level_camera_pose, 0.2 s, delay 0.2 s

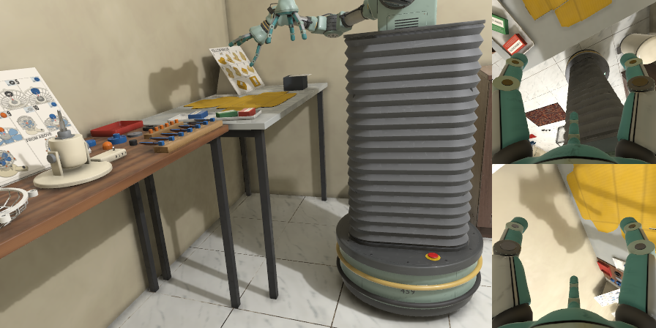R -27 27 1918, -79 57 20, 6 41 -91, 142, tips 0 -82 147, 71 41 147, -71 41 147. L 172 -7 1615, 0 100 0, 32 0 95, 142, tips 0 82 147, 71 -41 147, -71 -41 147. Base. Camera 1029, -3 30 95, 100 10 0
R493507729421557520506541409142t500500500i500500500m500500500 L543498654500600500532500595142t500500500i500500500m500500500 B500500500

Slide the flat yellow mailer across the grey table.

B476406487
